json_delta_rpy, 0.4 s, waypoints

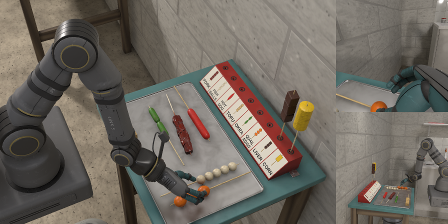R 425 -201 61, 74 0 -67, 0 -100 0, 38, tips 12 14 105, 20 65 105, 6 65 105. Base. Camera 96 -730 1099, 27 58 -77, 91 -42 0

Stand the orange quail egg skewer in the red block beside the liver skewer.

{"arm": {"position": {"x": -15.7, "y": 0.4, "z": -37.3}, "rotation": {"roll": -0.1, "pitch": 0.0, "yaw": -0.4}, "thumb": {"thumb_x": 0.1, "thumb_y": -0.2, "thumb_z": 0.0}, "index": {"index_x": 0.0, "index_y": 0.5, "index_z": 0.0}, "middle": {"middle_x": 0.0, "middle_y": -0.4, "middle_z": -0.2}}, "base": {"forward": -0.1, "left": 0.1, "turn_left": 0.0}}
